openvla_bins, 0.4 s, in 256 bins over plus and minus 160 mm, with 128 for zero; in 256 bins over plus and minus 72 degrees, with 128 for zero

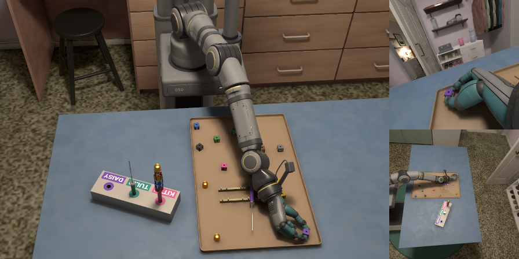R 274 259 1143, 81 58 8, -41 65 -64, 5, tips 13 26 104, 14 50 105, 5 37 57. Base. Camera 1852, 0 -70 -71

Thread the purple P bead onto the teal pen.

122 87 87 130 135 135 0 128 128 128 128 128 128 128 128 127 128 128 128
